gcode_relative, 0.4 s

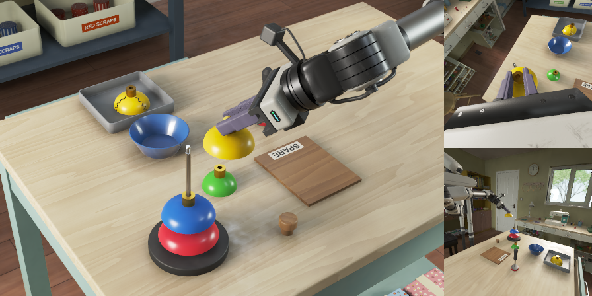R 561 335 271, 52 57 -63, 74 -68 0, 21. Base. Camera -221 695 883, 72 -32 -61, -39 -92 2

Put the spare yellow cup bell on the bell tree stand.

G91 G1 X-5.2 Y8.0 Z1.1 A-0.1 B0.1 C0.4 S10.9
